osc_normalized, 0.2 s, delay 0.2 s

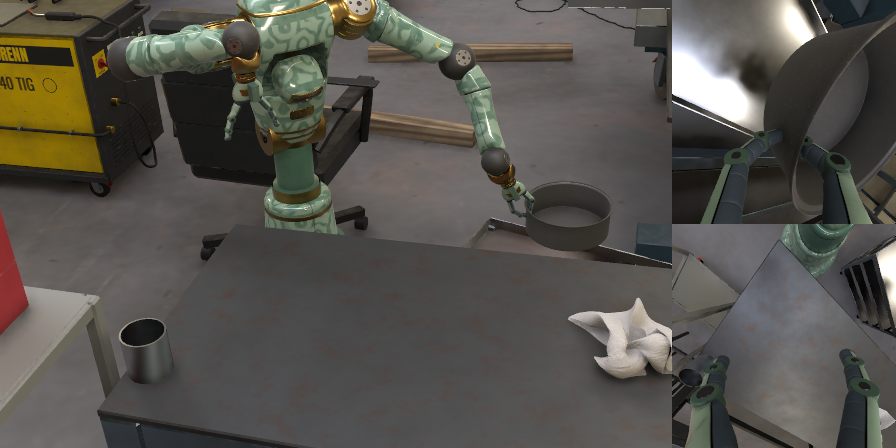R 370 -231 1180, 0 0 -100, 0 100 0, 83, tips 0 -50 96, 0 49 97. L 307 472 727, 18 43 -88, 35 81 47, 0, tips 0 6 96, 0 -4 96. Camera 1826 -772 1898, -77 37 -52, 47 88 -7

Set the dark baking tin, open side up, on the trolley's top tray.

[0.000, 0.002, -0.118, 0.000, 0.000, 0.000, -1.00, 0.000, 0.000, 0.000, 0.000, 0.000, 0.000, -0.004, 0.001, -0.118, 0.000, 0.000, 0.000, 1.00, 0.000, 0.000, 0.000, 0.000, 0.000, 0.000]
